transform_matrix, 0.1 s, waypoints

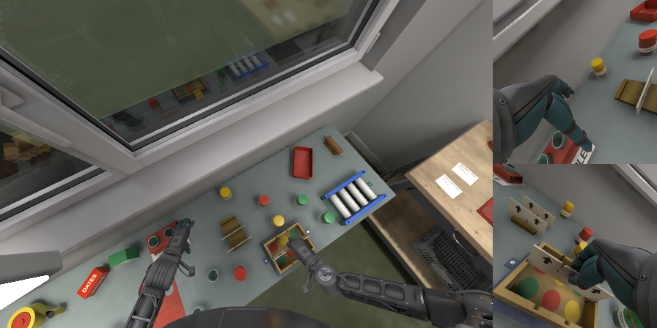R 154 -209 876, 3 3 -100, 86 51 4, 0, tips 15 40 124, 24 54 125, 6 54 125, -10 43 56. L 202 241 953, 0 0 -100, -100 0 0, 96, tips 15 12 123, 21 -106 124, 4 -106 125, -13 -107 122. Base. Head 0 69. Camera 216 0 1773, 36 0 -93, 0 -100 0
right matrix: -0.510 0.860 0.034 0.154 0.860 0.509 0.026 -0.209 0.005 0.042 -0.999 0.876; gripper: 0.000; thumb: 0.015 0.040 0.124; index: 0.024 0.054 0.125; middle: 0.006 0.054 0.125; ring: -0.010 0.043 0.056
left matrix: 0.000 -1.000 0.000 0.202 -1.000 0.000 0.000 0.241 0.000 0.000 -1.000 0.953; gripper: 0.096; thumb: 0.015 0.012 0.123; index: 0.021 -0.106 0.124; middle: 0.004 -0.106 0.125; ring: -0.013 -0.107 0.122
base: 0.000 0.000 0.000
head: -0.001 1.201

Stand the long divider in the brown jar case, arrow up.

right matrix: -0.510 0.860 0.025 0.154 0.860 0.509 0.025 -0.208 0.009 0.034 -0.999 0.858; thumb: 0.016 0.050 0.120; index: 0.023 0.048 0.123; middle: 0.006 0.050 0.123; ring: -0.010 0.042 0.056
left matrix: -0.001 -1.000 0.000 0.202 -1.000 0.001 0.000 0.242 0.000 0.000 -1.000 0.953
